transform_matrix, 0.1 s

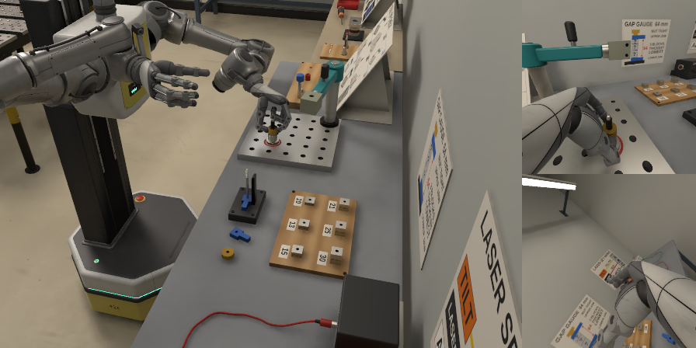R 493 -406 1188, 99 13 -3, 13 -99 8, 104, tips 9 -10 133, 25 112 135, 7 113 135, -11 113 131. L 603 -127 908, 15 -54 -83, -99 -4 -15, 13, tips 16 -28 122, 19 -66 124, 7 -49 68, -11 -47 60. Base. Camera 839 -1267 1621, -19 78 -60, 97 24 0
right matrix: 0.021 0.127 0.992 0.493 0.079 -0.989 0.125 -0.406 0.997 0.076 -0.031 1.188; gripper: 0.104; thumb: 0.009 -0.010 0.133; index: 0.025 0.112 0.135; middle: 0.007 0.113 0.135; ring: -0.011 0.113 0.131
left matrix: -0.050 -0.988 0.147 0.603 -0.842 -0.037 -0.539 -0.127 0.538 -0.151 -0.830 0.908; gripper: 0.013; thumb: 0.016 -0.028 0.122; index: 0.019 -0.066 0.124; middle: 0.007 -0.049 0.068; ring: -0.011 -0.047 0.060
base: 0.000 0.000 0.000

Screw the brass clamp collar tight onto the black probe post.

right matrix: 0.021 0.127 0.992 0.493 0.080 -0.989 0.125 -0.406 0.997 0.077 -0.031 1.188
left matrix: -0.152 -0.985 0.080 0.602 -0.830 0.083 -0.552 -0.127 0.537 -0.150 -0.830 0.905; gripper: 0.000; thumb: 0.017 -0.043 0.118; index: 0.021 -0.053 0.118; middle: 0.007 -0.048 0.068
